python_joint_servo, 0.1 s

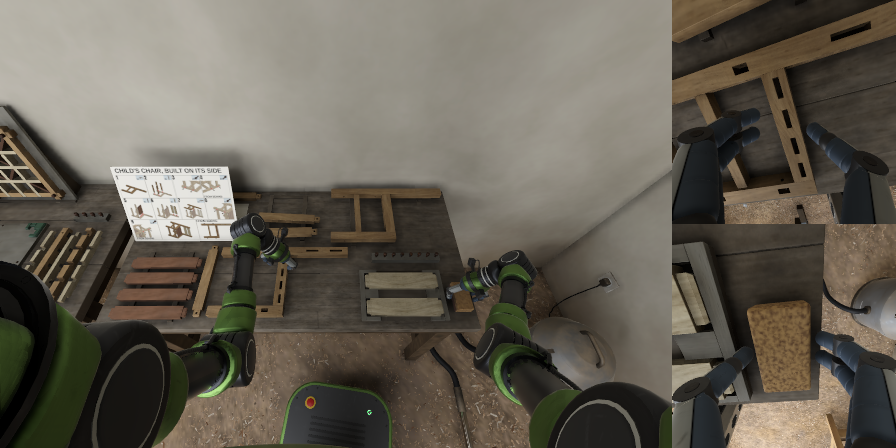R joints 27 23 50 32 -98 52, 515 -375 826, 0 1 -100, 14 -99 -1, 68, tips 0 -43 146, 12 42 147, -12 42 147. L joints 12 8 82 33 -99 64, 521 263 886, 14 8 -99, -23 -97 -11, 51, tips 0 34 145, 12 -34 146, -12 -34 146. Torso joints 775. Base. Head 8 55. Camera 106 9 1770, 56 8 -82, 14 -99 0
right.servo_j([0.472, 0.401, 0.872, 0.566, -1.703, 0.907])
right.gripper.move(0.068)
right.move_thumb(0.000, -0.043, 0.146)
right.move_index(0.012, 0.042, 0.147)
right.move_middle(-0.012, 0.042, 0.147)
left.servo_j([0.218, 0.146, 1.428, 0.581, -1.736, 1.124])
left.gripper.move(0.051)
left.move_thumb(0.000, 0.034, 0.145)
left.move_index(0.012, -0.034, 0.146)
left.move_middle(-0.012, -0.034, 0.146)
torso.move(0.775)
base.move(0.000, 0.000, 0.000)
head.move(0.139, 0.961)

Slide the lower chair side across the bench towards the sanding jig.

right.gripper.move(0.069)
right.move_thumb(0.000, -0.044, 0.145)
left.servo_j([0.245, 0.135, 1.413, 0.642, -1.679, 1.275])
left.gripper.move(0.032)
left.move_thumb(0.000, 0.020, 0.142)
left.move_index(0.012, -0.022, 0.144)
left.move_middle(-0.012, -0.022, 0.144)
